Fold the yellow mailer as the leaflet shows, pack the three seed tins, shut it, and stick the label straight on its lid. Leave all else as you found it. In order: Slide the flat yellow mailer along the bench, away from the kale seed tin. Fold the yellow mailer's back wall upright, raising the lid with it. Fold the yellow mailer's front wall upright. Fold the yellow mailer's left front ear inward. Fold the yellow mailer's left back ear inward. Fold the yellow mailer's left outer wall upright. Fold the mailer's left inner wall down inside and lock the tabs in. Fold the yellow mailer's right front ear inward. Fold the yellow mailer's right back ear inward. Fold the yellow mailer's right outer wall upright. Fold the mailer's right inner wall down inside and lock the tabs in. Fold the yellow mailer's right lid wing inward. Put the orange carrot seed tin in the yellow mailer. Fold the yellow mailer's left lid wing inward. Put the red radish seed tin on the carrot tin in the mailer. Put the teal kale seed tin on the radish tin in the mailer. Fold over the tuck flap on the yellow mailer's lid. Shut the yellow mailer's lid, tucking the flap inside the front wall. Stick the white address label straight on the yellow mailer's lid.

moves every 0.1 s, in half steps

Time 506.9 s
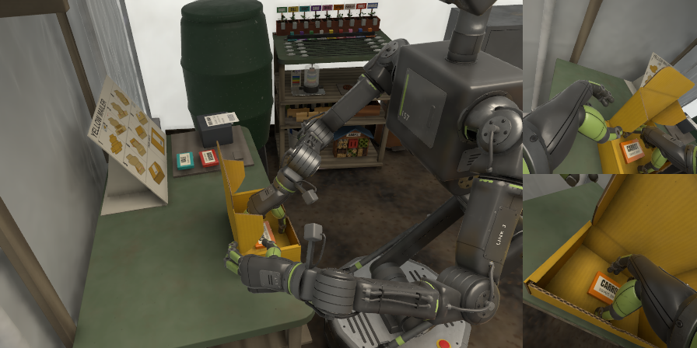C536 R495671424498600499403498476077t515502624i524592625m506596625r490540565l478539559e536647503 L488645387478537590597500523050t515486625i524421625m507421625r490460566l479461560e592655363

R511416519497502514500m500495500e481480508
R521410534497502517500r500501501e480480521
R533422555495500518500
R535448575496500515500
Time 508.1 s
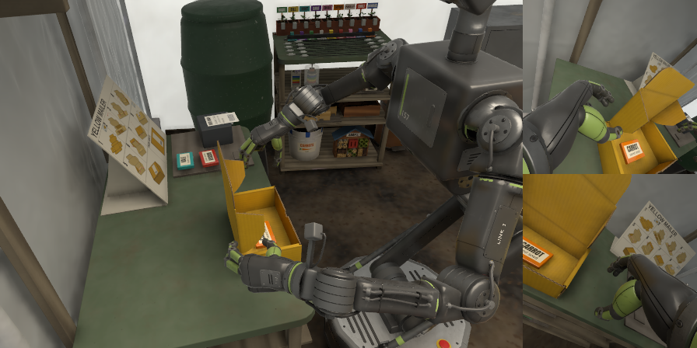C536 R492652476482598496404482477075t515502624i524592625m506592625r490541566l478539560e541641550 L488645387478538590597500523050t515486625i524421625m507421625r490460566l479461560e592654363

R428508579502498492500
R423508575502498492500
R422506574503498491500
R422506574503498491500
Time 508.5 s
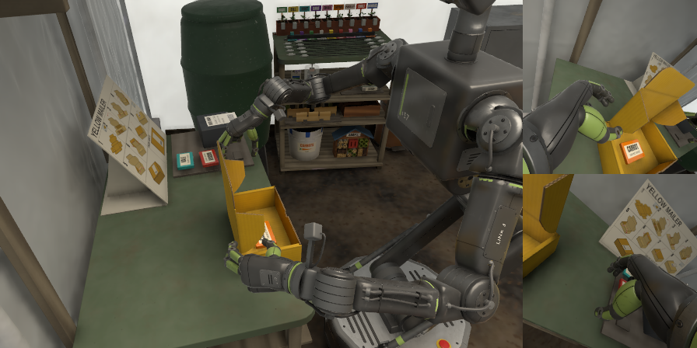C536 R475655493490599497404490475075t515502624i524592625m506592625r490541566l478539560e543635560 L488645387478538590597500523050t515486625i524421625m507421625r490460566l479461560e592655363

R423506575502498492500
R423508575502498492500
R424508572503498493500
R430514568503498493500
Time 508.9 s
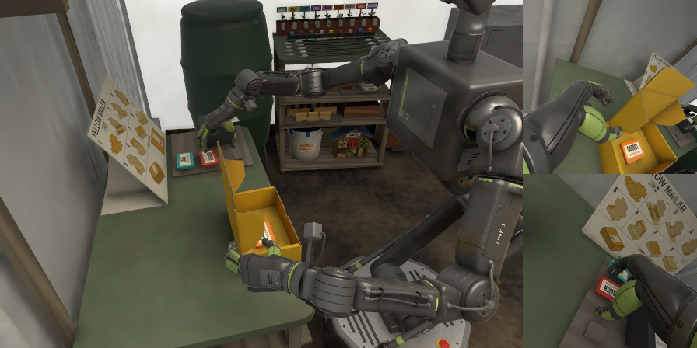C536 R458657509497600499404497473075t515502624i524592625m506592625r490541566l478539560e541630562 L488645387478538590597500523050t515486625i524421625m507421625r490460566l479461560e592655363

R439524559503498493500
R458536541502498496500
R482548520
R498540504
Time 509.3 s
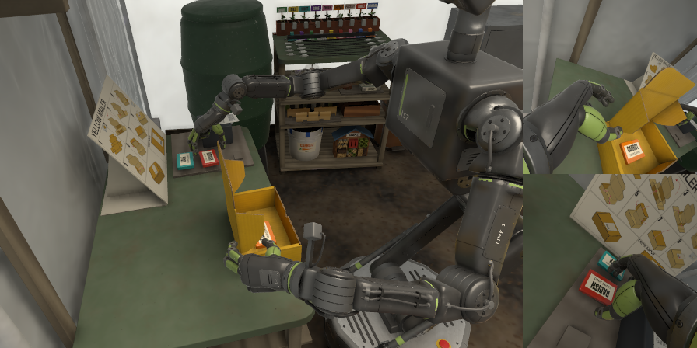C536 R450666516500600500404500471075t515502624i524592625m506592625r490541566l478539560e539630560 L488645387478538590597500523050t515486625i524421625m507421625r490460566l479461560e592655363

R502518499
hold
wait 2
R503498501
R504498499
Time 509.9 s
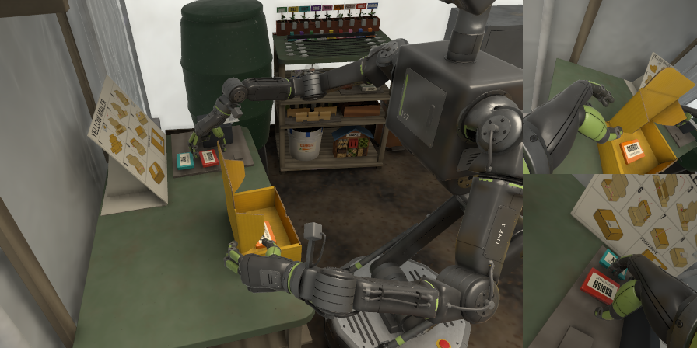C536 R450668516500600500404500472075t515502624i524592625m506592625r490541566l478539560e539631559 L488645387478538590597500523050t515486625i524421625m507421625r490460566l479461560e592655363

R503496498
hold
hold
hold
R500512500500498500500t500512500i500487500m500488500
